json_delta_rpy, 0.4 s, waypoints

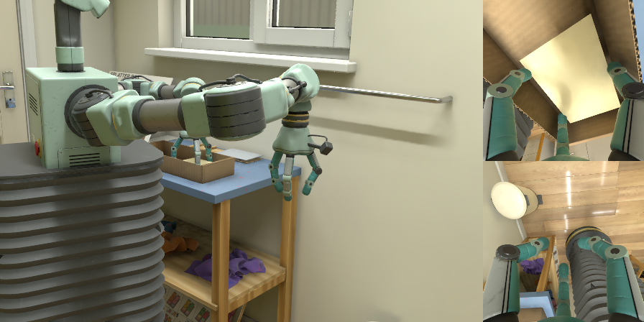R 423 -392 125, -1 0 -100, -97 26 1, 52, tips 0 -35 147, 30 17 147, -29 17 147. L 434 202 36, -2 -1 -100, 94 35 -2, 121, tips 0 80 146, 53 -33 149, -54 -34 149. Base. Camera -206 -1296 483, 47 85 -26, 88 -48 2

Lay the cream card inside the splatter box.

{"right": {"position": {"x": 0.0, "y": -0.2, "z": 0.0}, "thumb": {"thumb_x": 0.0, "thumb_y": -0.2, "thumb_z": -0.1}, "index": {"index_x": -0.3, "index_y": -0.1, "index_z": -0.1}, "middle": {"middle_x": -0.3, "middle_y": 0.2, "middle_z": 0.1}}, "left": {"position": {"x": 0.2, "y": 0.6, "z": -15.6}, "rotation": {"roll": 0.0, "pitch": -0.1, "yaw": 0.0}, "grip": 0.74, "thumb": {"thumb_x": -1.0, "thumb_y": -17.9, "thumb_z": 4.0}, "index": {"index_x": 2.4, "index_y": 8.6, "index_z": 0.1}, "middle": {"middle_x": 0.1, "middle_y": 10.1, "middle_z": 0.3}}}
